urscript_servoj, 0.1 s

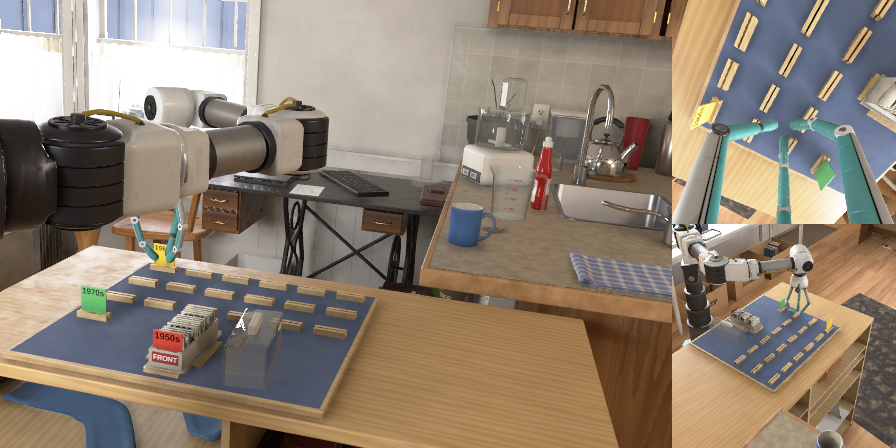R joints 96 73 -94 80 -89 90 53, 522 -486 101, 0 1 -100, -70 71 1, 21, tips 0 -17 199, 14 9 199, -14 8 199. Torso joints 376. Base. Camera -772 -22 561, 80 -54 -27, -54 -84 8
servoj([1.6739, 1.2716, -1.6446, 1.3980, -1.5455, 1.5727, 0.9195])
rq_move(224)
set_thumb([0.000, -0.017, 0.199])
set_index([0.014, 0.009, 0.199])
set_middle([-0.014, 0.008, 0.199])
set_torso([0.376])
set_base([0.000, 0.000, 0.0000])

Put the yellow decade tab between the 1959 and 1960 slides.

servoj([1.6930, 1.1069, -1.6872, 1.0949, -1.5229, 1.5593, 0.7796])
set_middle([-0.015, 0.008, 0.199])
set_torso([0.375])
